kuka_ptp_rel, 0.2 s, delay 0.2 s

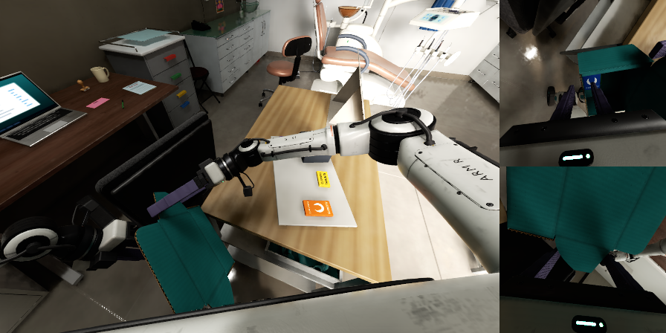R joints 81 15 -111 82 -3 40 -51, 369 177 943, -36 89 -28, -59 1 81, 109. L joints 68 84 -104 126 -93 42 -126, 306 242 798, 8 -46 -89, 31 -83 46, 40. Torso joints 368. Base. Head -7 50. Camera 146 -9 1333, 64 -8 -76, -12 -99 0

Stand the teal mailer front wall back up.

R: GRIP(104.0)
L: PTP_REL {A1 -1.30, A2 -2.09, A3 -0.54, A4 -1.14, A5 -2.19, A6 -1.57, A7 1.84}
